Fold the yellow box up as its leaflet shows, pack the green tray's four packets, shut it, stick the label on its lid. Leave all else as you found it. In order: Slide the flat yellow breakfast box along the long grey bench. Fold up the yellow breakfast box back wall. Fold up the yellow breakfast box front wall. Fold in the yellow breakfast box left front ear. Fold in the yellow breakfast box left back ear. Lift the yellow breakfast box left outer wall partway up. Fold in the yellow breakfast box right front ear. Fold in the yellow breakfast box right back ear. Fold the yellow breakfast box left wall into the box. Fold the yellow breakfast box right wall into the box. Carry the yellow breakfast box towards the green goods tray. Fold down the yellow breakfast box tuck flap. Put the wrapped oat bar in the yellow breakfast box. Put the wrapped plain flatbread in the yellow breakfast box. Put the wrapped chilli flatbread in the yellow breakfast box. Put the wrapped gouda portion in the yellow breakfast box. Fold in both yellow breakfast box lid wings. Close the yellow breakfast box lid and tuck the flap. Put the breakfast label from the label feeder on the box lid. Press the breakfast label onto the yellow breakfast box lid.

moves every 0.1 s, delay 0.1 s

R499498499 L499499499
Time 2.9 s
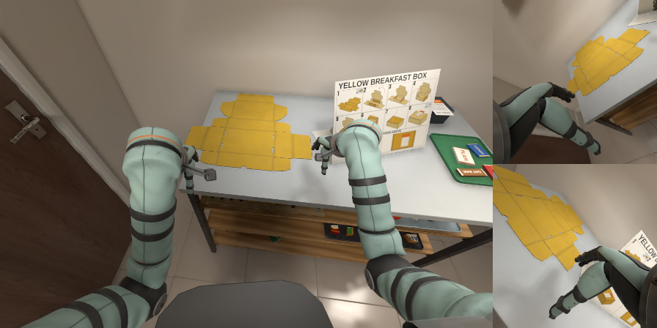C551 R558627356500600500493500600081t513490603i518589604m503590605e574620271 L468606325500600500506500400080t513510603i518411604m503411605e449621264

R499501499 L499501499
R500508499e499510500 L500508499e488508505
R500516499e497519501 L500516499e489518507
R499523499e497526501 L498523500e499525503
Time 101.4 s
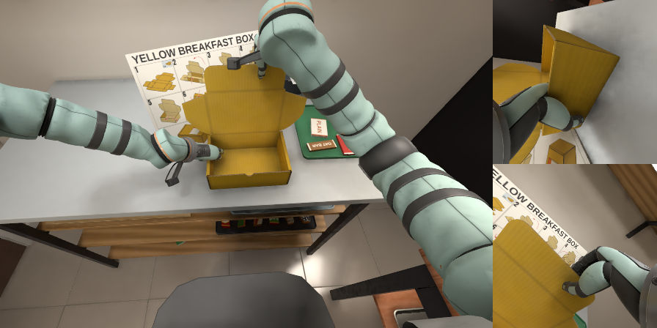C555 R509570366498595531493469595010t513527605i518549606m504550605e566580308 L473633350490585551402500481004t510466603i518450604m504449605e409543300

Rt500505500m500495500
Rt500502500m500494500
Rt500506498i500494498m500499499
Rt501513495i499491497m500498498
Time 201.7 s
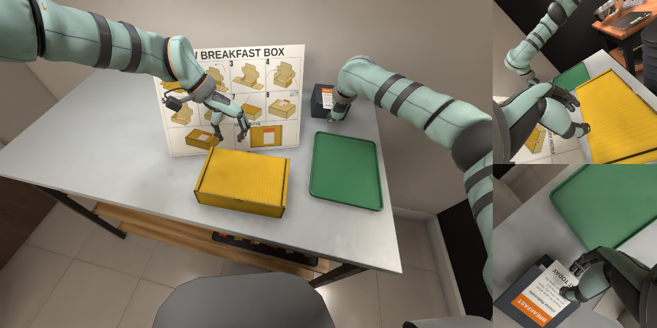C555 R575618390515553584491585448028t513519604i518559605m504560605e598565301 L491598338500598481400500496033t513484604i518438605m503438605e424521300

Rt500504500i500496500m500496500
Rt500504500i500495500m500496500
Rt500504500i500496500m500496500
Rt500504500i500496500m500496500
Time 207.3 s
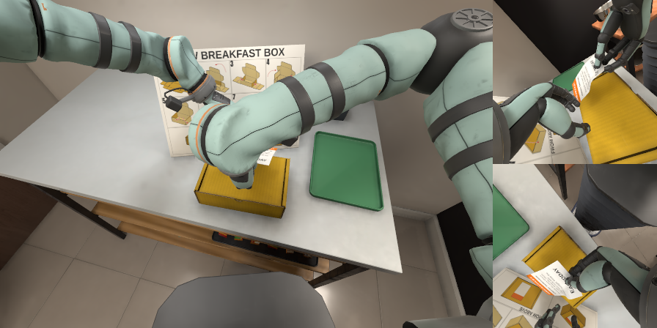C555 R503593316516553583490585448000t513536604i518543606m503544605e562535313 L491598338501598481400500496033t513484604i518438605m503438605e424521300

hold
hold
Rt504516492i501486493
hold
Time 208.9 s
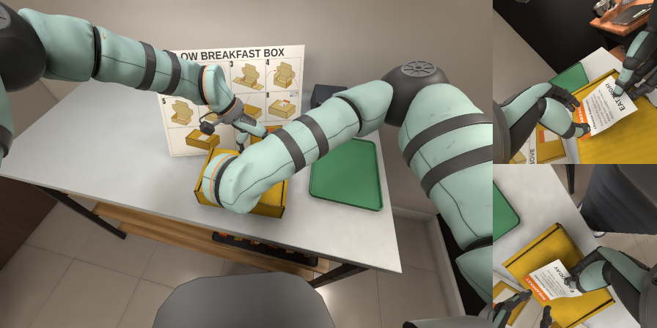C555 R502610314508548587496588452000t514535604i518542605m505542604e560551315 L506610334501598483400500498033t513484604i518438605m503438605e434529304

R499504497 L500510498
Rm500493496 L500506498
Rm502495498 L500504499
Lm500499501
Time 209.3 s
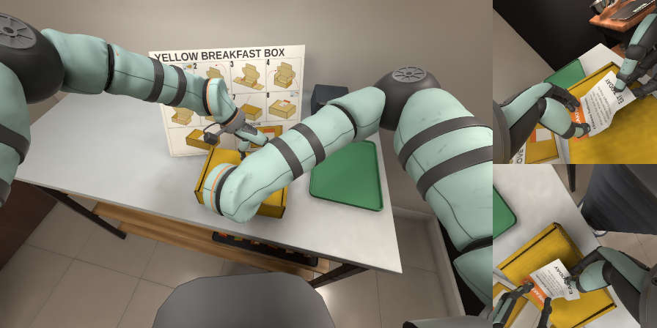C555 R502613313508547588496588454000t514536604i519543606m502542604e560552314 L507616334501599483400501498033t513484604i518438605m503439604e435533305

R500499499 L499503499m500498502
Rt501522489m502494496 Lm500497502
hold
Lm500496502
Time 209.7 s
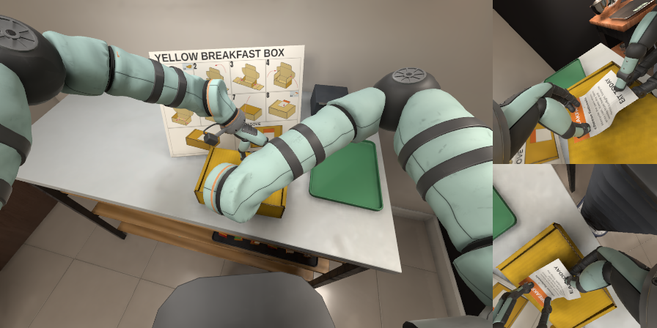C555 R502613313508547588496588453000t514536604i519543606m503543604e560553315 L507616334502599483400501498033t513484604i518438605m504439604e435533306

Lm500496503
Rt500511495i498491496m500496498
Rt500501500i500500501m499500500 Lm499495503
Rt500499500i500501500m500501500
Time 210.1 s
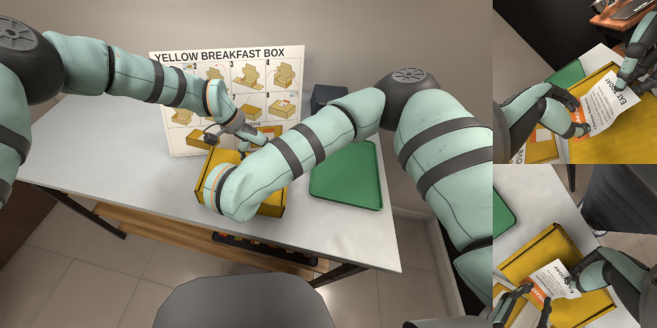C555 R502613313508547588496588453000t514535604i518543606m504543604e560553315 L507616334502599483400501498032t513484604i518438605m504439604e435533306

Rt500499500i501502500m500502500 Lm499494503
Rt500498500i500502500m500502500
Rt500497500i500503500m500502500 Lm499493503
Rt499491500i500511499m500508500 Lm499493504
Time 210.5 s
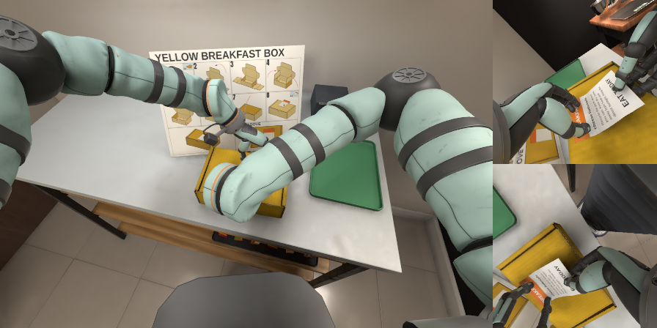C555 R502613313508547588496588453000t514534604i519545606m504546605e560553315 L507616334502599483400502498033t513484604i518438605m504439604e435533306

Rt499489500i500516499m500511500
Ri500515498m500511500 Lm499492504
Ri499511498m500509500
Ri499501500m500509500
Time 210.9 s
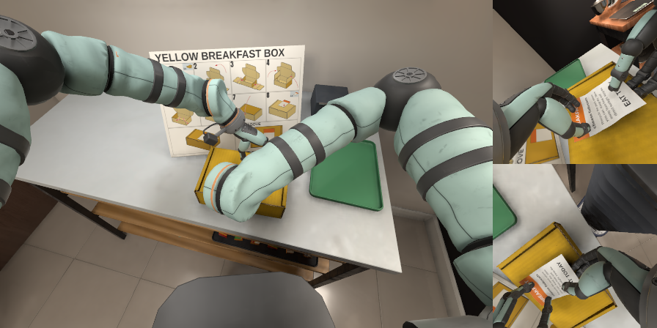C555 R502612314508547588496588454020t513524604i519559605m504553604e560553315 L507616334502599483400502498033t513484604i518438605m503439605e435533306

Ri499496501m500509501 Lm499491503
Rm500509501
Rm500510502
Lm499490502
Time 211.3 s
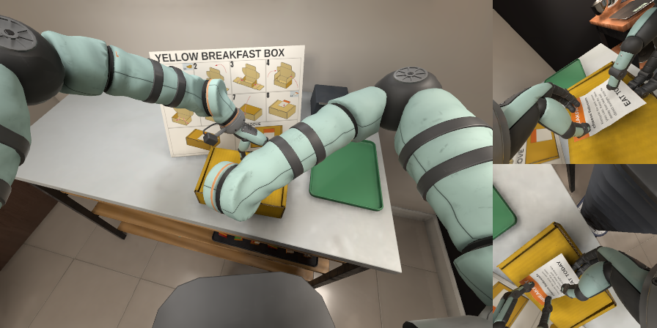C555 R502612314508547588496588453023t513522604i517559605m504555604e560552315 L507616334502599484400502498033t513484604i518438605m503439605e435533306

Rt499499500m500510502
R501500492m499511502
R500499480 Lm500490503
R506495476496501500500e497495501 Lt500501500
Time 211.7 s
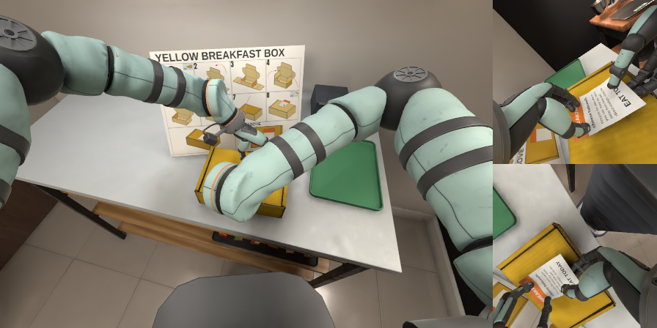C555 R502612312508547588496588453023t513521604i517558605m504556604e559552315 L506616334502599483400502498033t513483604i518438605m503438605e435533306

R520488481488502501500m500510502e524495500
R533483490481503502500m500498500 L501500498
R541482499478504503500m501493499 L503492497499501502500
R545484506479504503500 L503488488
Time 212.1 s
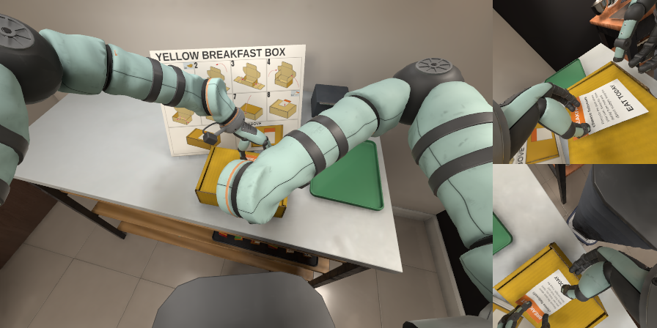C555 R510608304509560579493580440028t512521604i517558605m503565606e569549314 L507615334502599484400502498035t513484604i518438605m503436606e435533306

R545487512482503502500m500495499 L499490475m500498500
R543490516484503502500m500498500 L495497473m500502499
R541491519485503502500e549501472 L495505484t500498500i499501500m500503498
R535493518488502501500 L497510494t501490498i499505499m500507497
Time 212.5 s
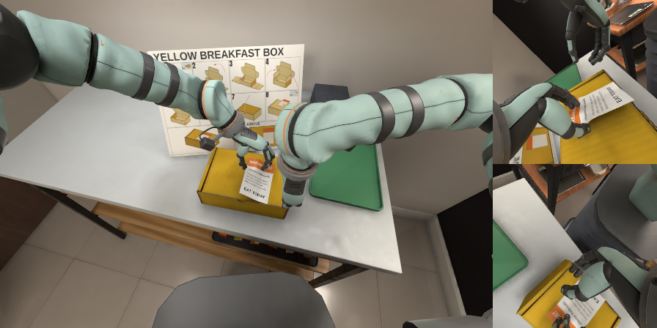C555 R528603308509581558486559420025t512521604i517558605m503558605e595547305 L505612326500599483400500499038t513484604i518438605m503429608e432527303

R527496514491502500500 L499510499t500500501i500499500m500505498
R517497509494501500500 L499506499t500498500i500501500
L498503499t499505501i500497501m500503501
L498498498t500503500m500503501
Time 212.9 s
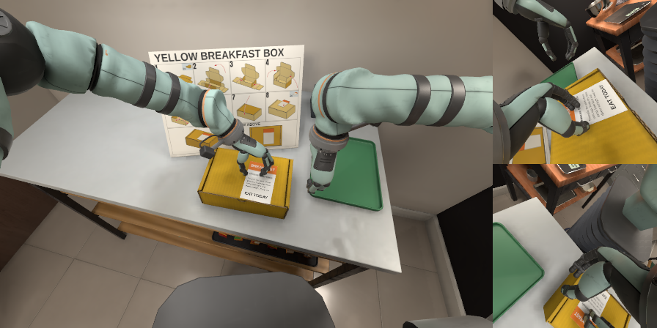C555 R540602314508589545483546413025t512521604i517558605m504558605e607546297 L505616325501599483400501499032t513481604i518439605m504435604e432529304

R498499499 L497490497m499504501
L496487490
L495490477m500501500
L496497476m500499500
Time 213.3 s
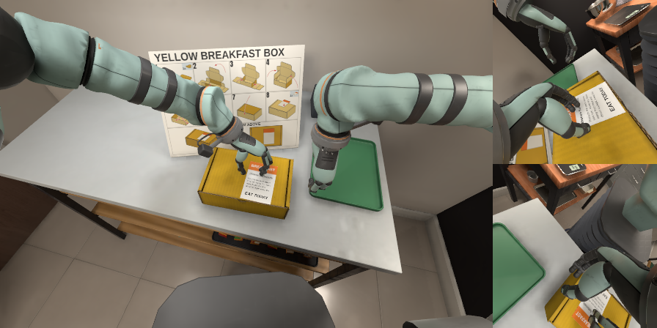C555 R541602314508589545483546413025t512521604i517558605m504558605e607546296 L504613321500599483400500499033t513484605i517438606m503439605e431524302

L497506485
L498510494
L499509498
L499506499
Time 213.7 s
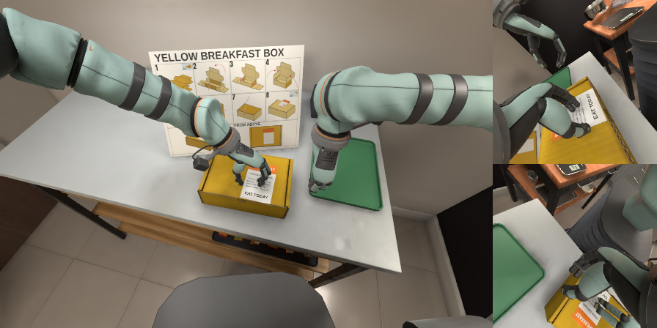C555 R541602315508589545483546413025t512521604i517558605m504558605e607546297 L503616316500599483400500499034t513484605i517438606m503438605e430525303

L499502499
Lm500499501
hold
hold
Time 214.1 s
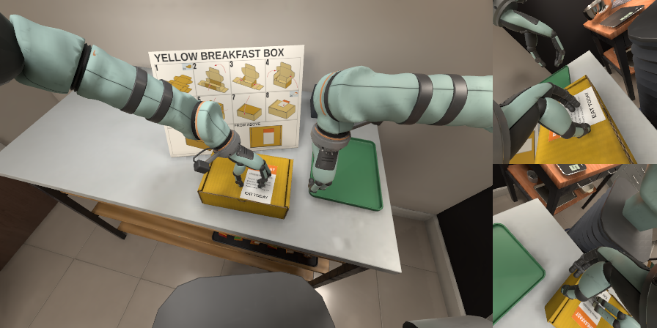C555 R541602315508589545483546413025t512521604i517558605m504558605e607546297 L504616316501599483400501499034t513484605i517438606m504438604e430526303

Lm500498502
L499500499
L499495499
L498488499
L496479500
L491474500m500501500
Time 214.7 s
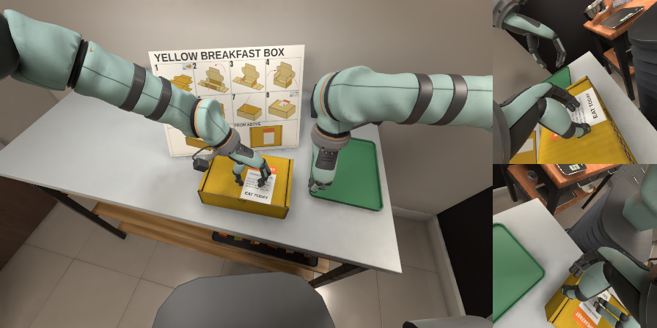C555 R541602314509589545483546413025t512521604i517558605m504558605e607546297 L503613316500599483400500499034t513484605i517438606m504436606e429522301

L479470499m500501499
L466467500
L456473499
L450482498
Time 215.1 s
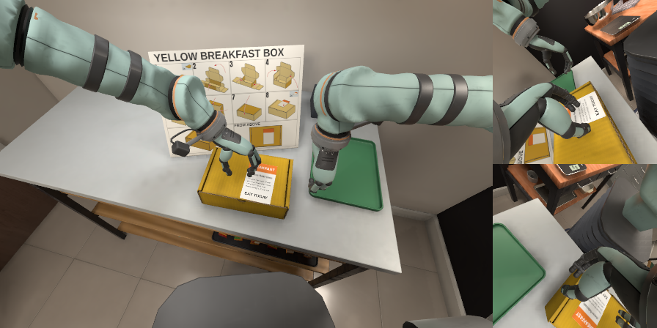C555 R541602314508589545483546413025t512521604i517558605m504558605e607546297 L495602317500599483400500499034t513484604i517437606m504438605e421515297

L447486498
L449487498
L459489497
L471491498
